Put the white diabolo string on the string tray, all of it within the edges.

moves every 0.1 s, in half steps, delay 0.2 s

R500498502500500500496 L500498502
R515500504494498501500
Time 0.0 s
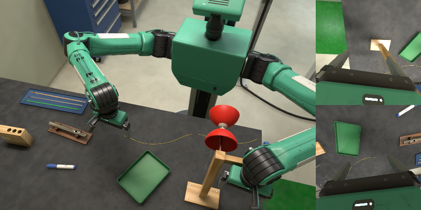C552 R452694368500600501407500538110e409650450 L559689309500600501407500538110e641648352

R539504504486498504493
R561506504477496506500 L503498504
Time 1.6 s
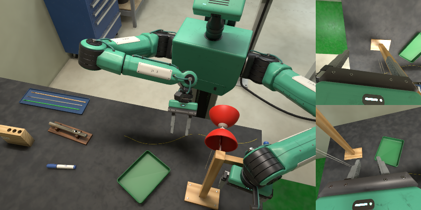C552 R520700369486562423402503520047e440639417 L559689309500600501407500538110e641648352

R591504497467494509500e619502436
R576502492471494509500e604504453
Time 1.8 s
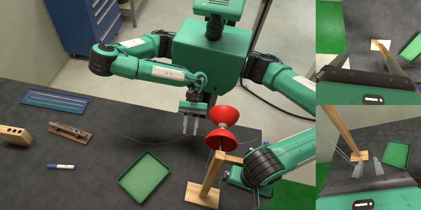C552 R530701368486551415402502518030e452638409 L559689309500600501407500538110e641648352

R556500485477496506500e574504470
R530500487484496503500
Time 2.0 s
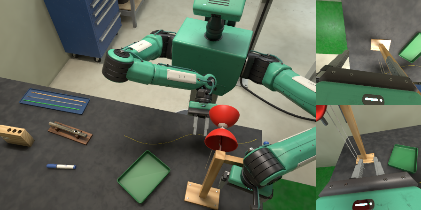C552 R540701367486540410401500516030e465639403 L559689309500600501407500538110e641648352

R510498496494498501500
hold
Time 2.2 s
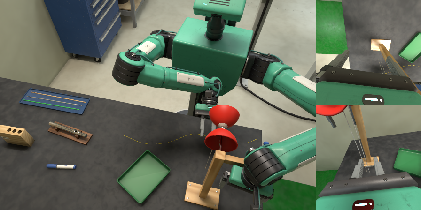C552 R544701365487534407401500514030e470639401 L559690309500600501407500538110e641648351

hold
hold
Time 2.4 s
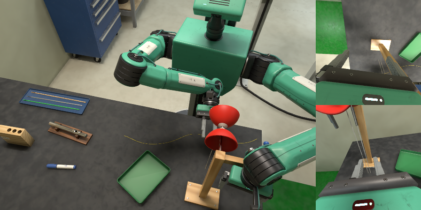C552 R544701365487534407401500514030e471639401 L559689309500600501407500538110e641648352

hold
hold
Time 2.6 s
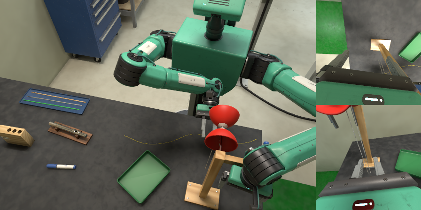C552 R544701365487534407401500514030e471639401 L559689309500600501407500538110e641648352

R497498505
hold
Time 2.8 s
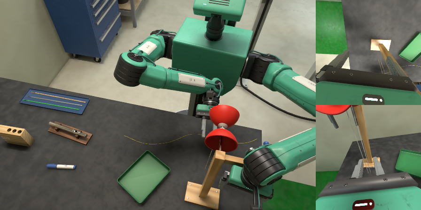C552 R544701365487534407401500514030e471639401 L559689309500600501407500538110e641648352

hold
R498498500
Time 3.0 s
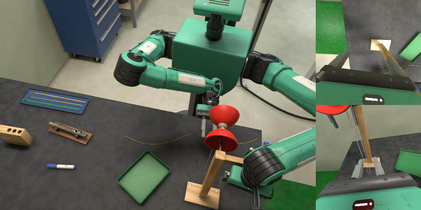C552 R544701365487534407401500514030e470639401 L559689309500600501407500538110e641648352

R500498488
R499498472
